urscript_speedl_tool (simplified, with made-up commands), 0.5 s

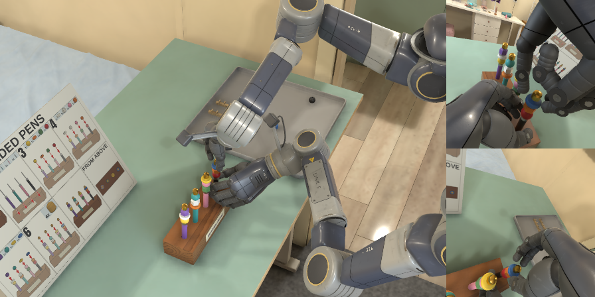R -15 955 940, 0 100 0, -27 0 96, 22, tips 14 29 124, 24 66 125, 6 66 126, -10 40 62, -21 39 55. L -17 1026 943, -69 58 44, 53 0 85, 23, tips 15 -28 124, 21 -66 125, 4 -66 126, -12 -67 122, -27 -67 109. Base. Camera 1111, 0 70 72, 100 0 0

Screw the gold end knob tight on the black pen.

right: speedl(in_tool([0.006, 0.001, -0.048, 0.00, 0.00, -0.09]), a=5)
right: rq_move(201)
right: set_thumb([0.000, 0.000, 0.000])
right: set_index([0.000, 0.000, 0.000])
right: set_middle([0.000, 0.000, 0.000])
right: set_ring([0.000, 0.000, 0.003])
right: set_little([-0.001, 0.000, 0.001])
left: speedl(in_tool([0.000, -0.011, -0.112, 0.00, 0.00, 0.00]), a=5)
left: rq_move(163)
left: set_thumb([0.000, 0.012, 0.000])
left: set_index([0.000, -0.012, 0.000])
left: set_middle([0.000, -0.010, 0.000])
left: set_ring([0.000, -0.012, 0.000])
left: set_little([0.000, -0.012, 0.000])
set_base([0.000, 0.000, 0.000])
